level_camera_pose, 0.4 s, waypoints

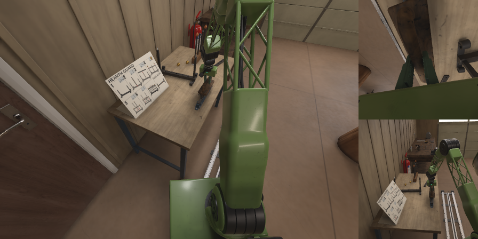R 210 633 846, 11 99 7, -89 7 46, 21. Base. Camera 1488, 0 78 62, 100 0 0
R552658462511599507411507546021 B500500500

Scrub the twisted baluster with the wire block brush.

R546659449511599507412507546000
